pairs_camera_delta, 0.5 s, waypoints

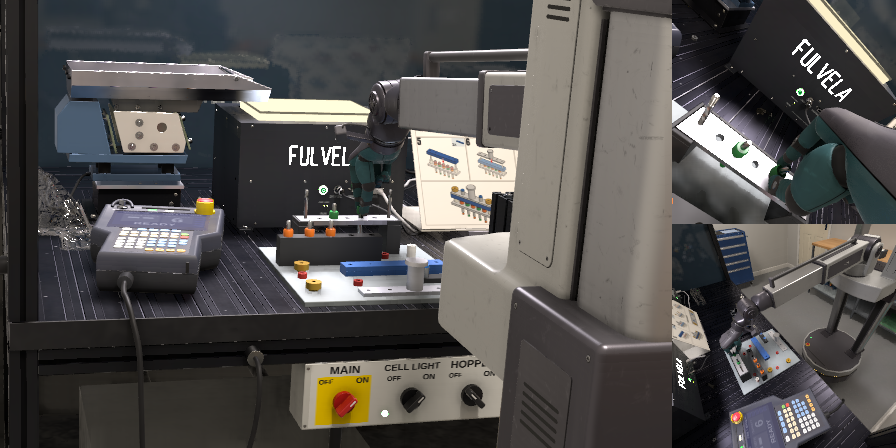R 45 -30 1924, -3 96 27, -27 -27 92, 0, tips 15 39 122, 16 63 122, 7 33 70, -8 29 64, -17 31 56. Base. Camera 509, 6 -97 -23

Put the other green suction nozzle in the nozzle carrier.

position x=+0 y=+6 z=+1 rotation rx=+0.1 ry=+0.0 rz=+0.0 thumb thumb_x=+0 thumb_y=-1 thumb_z=+0 index index_x=+0 index_y=+1 index_z=+0 middle middle_x=+0 middle_y=+0 middle_z=-1 ring ring_x=-1 ring_y=+0 ring_z=+0 little little_x=+0 little_y=+0 little_z=+0 | base forward=+0 left=+0 turn_left=+0.0
